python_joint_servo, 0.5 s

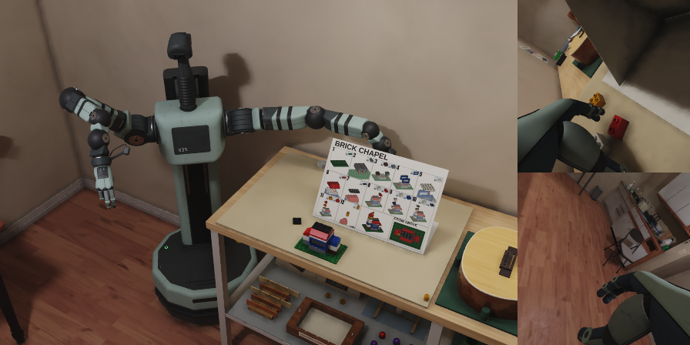R joints 160 44 40 104 57 -18 -39, 512 -270 223, 0 -1 -100, 100 8 0, 46, tips 13 10 104, 20 68 106, 5 69 106, -8 34 55. L joints 128 75 40 36 49 -11 -80, 407 776 45, 3 3 -100, -71 -70 -4, 81, tips 12 11 103, 20 -89 104, 5 -90 105, -8 -34 56. Torso joints 591. Base. Camera 1988 50 1335, -81 9 -58, 13 99 -2
right.servo_j([2.784, 0.763, 0.704, 1.813, 1.002, -0.309, -0.676])
right.gripper.move(0.046)
right.move_thumb(0.013, 0.010, 0.104)
right.move_index(0.020, 0.068, 0.106)
right.move_middle(0.005, 0.069, 0.106)
right.move_ring(-0.008, 0.034, 0.055)
left.servo_j([2.237, 1.314, 0.699, 0.622, 0.862, -0.197, -1.388])
left.gripper.move(0.081)
left.move_thumb(0.012, 0.011, 0.103)
left.move_index(0.020, -0.089, 0.104)
left.move_middle(0.005, -0.090, 0.105)
left.move_ring(-0.008, -0.034, 0.056)
torso.move(0.591)
base.move(0.000, 0.000, 0.000)

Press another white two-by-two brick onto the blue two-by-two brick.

right.move_ring(-0.008, 0.034, 0.056)
left.servo_j([2.182, 1.331, 0.700, 0.643, 0.805, -0.203, -1.350])
left.move_thumb(0.012, 0.010, 0.103)
left.move_middle(0.005, -0.089, 0.105)
left.move_ring(-0.008, -0.034, 0.055)
